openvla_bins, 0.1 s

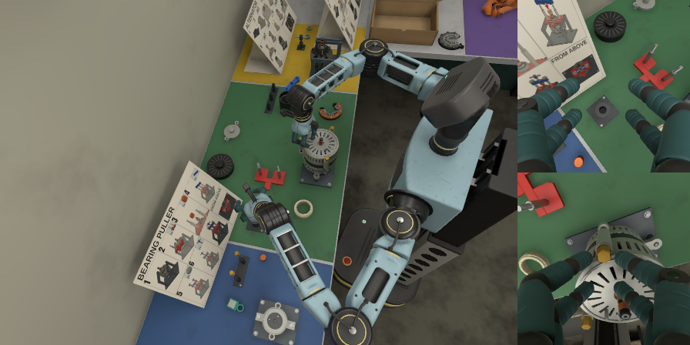R 173 -122 1202, 19 50 85, 54 -77 33, 21, tips 19 -18 131, 19 19 131, -19 19 131, -19 -19 131. L -28 94 1051, -30 -11 95, 81 -56 19, 47, tips 19 32 131, 19 -32 131, -19 -32 131, -19 32 131. Base. Camera 1198, -12 -46 -88

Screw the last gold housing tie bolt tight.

128 125 130 122 108 89 48 128 128 128 128 128 128 128 128 128 128 128 128 128 128 128 128 128 128 108 128 128 128 128 128 128 128 128 128 128 128 128 128 128 128
